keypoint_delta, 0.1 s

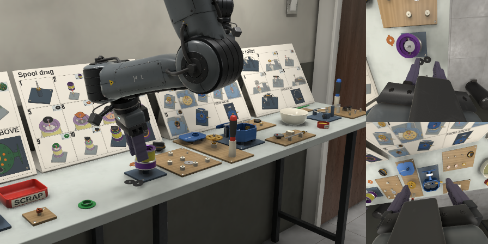R 124 221 1459, 0 100 0, 75 0 66, 94. L -111 368 1037, 19 97 15, 46 5 -89, 36. Camera 1254, 0 27 96, 100 0 0

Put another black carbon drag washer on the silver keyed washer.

R500500500 L497535495499501501505499504
